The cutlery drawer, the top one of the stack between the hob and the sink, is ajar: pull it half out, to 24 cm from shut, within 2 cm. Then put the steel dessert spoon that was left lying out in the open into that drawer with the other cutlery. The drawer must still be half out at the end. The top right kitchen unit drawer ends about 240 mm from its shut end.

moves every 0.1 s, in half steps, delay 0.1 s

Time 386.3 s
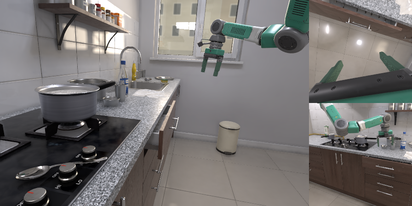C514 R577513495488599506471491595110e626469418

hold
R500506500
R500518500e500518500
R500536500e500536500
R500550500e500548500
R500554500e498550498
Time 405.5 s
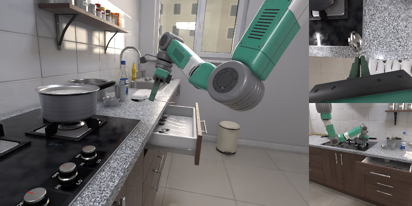C514 R503537430471595494496505600005e552510358

R562508603500506498500e476484566
R565508600500506498500e481482570
R567510598502506498500e487482571
R574510593503506497500e493482570
R578512592503506497500e497482573
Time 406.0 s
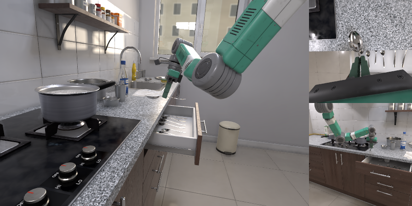C514 R518540456472596495501505600005e546505376

R581512589503506497500e503482574
R584512583e509480573
R586512578501504496500e515480573
R585512573501506496500e520480570
R573510562e520482558
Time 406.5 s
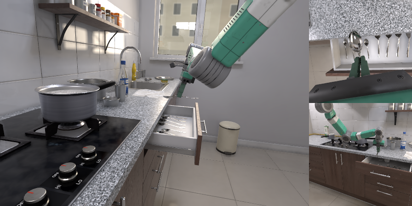C514 R539543478474597497505504600005e547500394

R558508545503504497500
R535506528
R514502511
R503500503500500500500
R500500500
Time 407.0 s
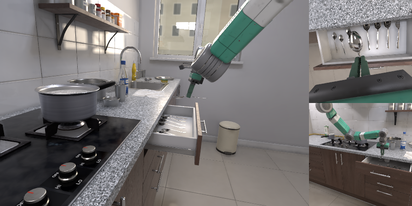C514 R551545488476597499508503600005e550497404

hold
R498502500
R494514501500500492500
R487530503497498483500
R478546506498498473500
R474558507499498467500
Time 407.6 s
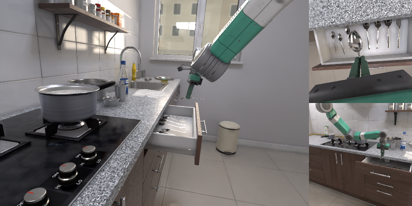C514 R550548488481598498508504600005e550497404

R472564506500498463500e480484508
R470564508499498465500e482478517
R465562509500498473500e490478527
R463562509499498484500
R457560509502500502500
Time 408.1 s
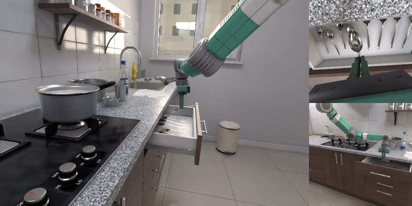C514 R543563490509599496507504600005e547493407

R453556510502500519500
R455558509502502531500
R461558508503502535500
R472560506502502537500
R485558503503500535500
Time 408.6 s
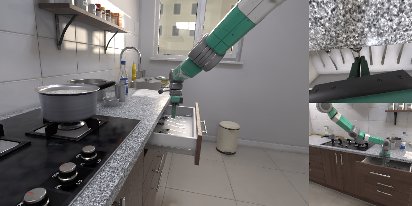C514 R532578492495600496507504600005e549489415

R493550503504502531500
R498542502503502525500
R502536500503502517500
R504528501501500513510
R502516500
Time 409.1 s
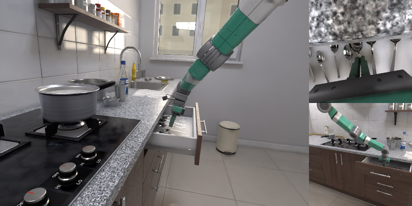C514 R530590493473596499507504600005e559489421

hold
hold
R500498498
R508482500498500498500
R515462497499500496507
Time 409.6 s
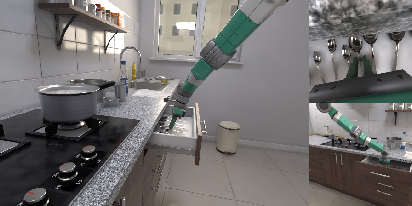C514 R530592493470595499507503600015e561488423

R521440496499500494500e454530439
R528424492499500494520e462530439
R534408493
R536400493500500500524
R539398492499500504500
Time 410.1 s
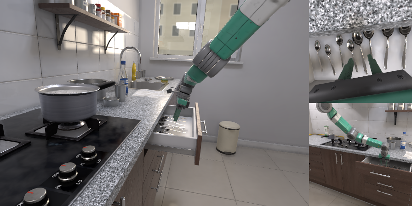C514 R536576492474596499507503600042e552494410

R540398492499500504526e490506481
R542402493499500504500e494504491
R540412492499500504513e497500497
R532430493499500504500
R522450494
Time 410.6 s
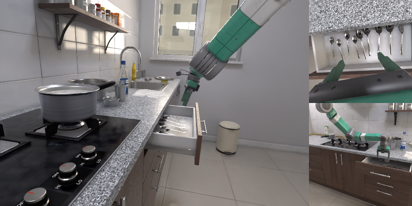C514 R547552490470596499507503600100e548496405

R511474498
hold
hold
R500500500
hold
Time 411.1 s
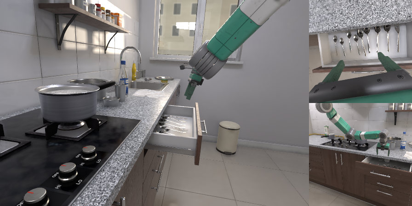C514 R549545489470595499507503600100e548495405

hold
hold
hold
hold
hold
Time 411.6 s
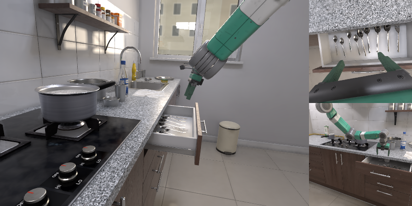C514 R549545489470595499507503600100e548495405

hold
hold
hold
hold
hold
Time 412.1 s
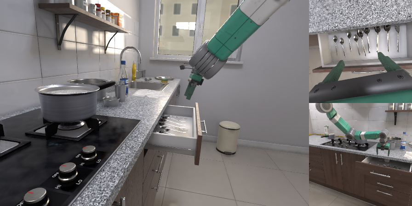C514 R549545489470595499507503600100e548495405

done
